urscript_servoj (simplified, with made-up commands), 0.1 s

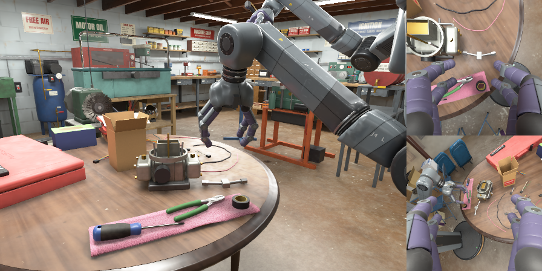R joints 53 40 -30 102 108 -90 77, 629 -55 473, -10 80 -60, 90 -19 -40, 151, tips 22 -87 176, 22 87 176, -22 87 176, -22 -87 176. L joints -17 1 -1 141 12 -107 62, 452 240 184, 28 -20 -94, -58 -81 0, 79, tips 22 49 176, 22 -49 176, -22 -49 176, -22 49 176. Torso joints 727. Camera -22 779 385, 70 -67 -27, -69 -73 2
right: servoj([0.9313, 0.6922, -0.5298, 1.7869, 1.8782, -1.5694, 1.3444])
right: rq_move(0)
right: set_thumb([0.022, -0.087, 0.176])
right: set_index([0.022, 0.087, 0.176])
right: set_middle([-0.022, 0.087, 0.176])
right: set_ring([-0.022, -0.087, 0.176])
left: servoj([-0.2907, 0.0191, -0.0250, 2.4675, 0.2093, -1.8709, 1.0754])
left: rq_move(121)
left: set_thumb([0.022, 0.049, 0.176])
left: set_index([0.022, -0.049, 0.176])
left: set_middle([-0.022, -0.049, 0.176])
left: set_ring([-0.022, 0.049, 0.176])
set_torso([0.727])

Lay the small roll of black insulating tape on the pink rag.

right: servoj([0.9308, 0.6932, -0.5287, 1.7881, 1.8796, -1.5697, 1.3446])
left: servoj([-0.2776, 0.0201, -0.0272, 2.4619, 0.2097, -1.8767, 1.0784])
left: set_index([0.022, -0.050, 0.176])
left: set_middle([-0.022, -0.050, 0.176])
left: set_ring([-0.022, 0.050, 0.176])
